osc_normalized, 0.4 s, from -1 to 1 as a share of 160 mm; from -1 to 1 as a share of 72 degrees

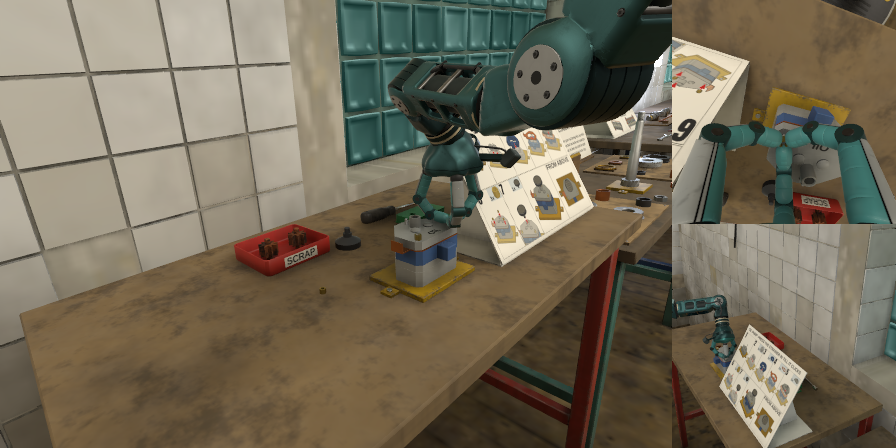R 515 -172 90, 0 0 -100, 13 99 0, 6, tips 0 -12 135, 9 5 135, -10 6 135. Base. Camera 67 351 346, 79 -51 -34, -56 -82 -8

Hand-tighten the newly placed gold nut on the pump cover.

[0.000, 0.002, -0.005, -0.001, -0.005, -0.647, 1.00, 0.000, 0.008, -0.003, -0.011, -0.009, -0.011, 0.014, -0.007, -0.011, 0.000, 0.000, 0.000]
